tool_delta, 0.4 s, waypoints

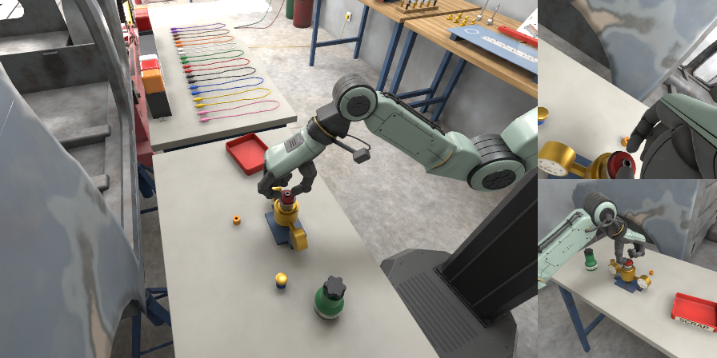R 40 518 437, 0 100 0, -98 0 -18, 10, tips 22 36 129, 24 77 131, 8 52 90, -13 48 80. Camera 642, 0 73 69, 100 0 0

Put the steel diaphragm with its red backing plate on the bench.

R500500500500500500492t500505500i500493500m500500500r500500500
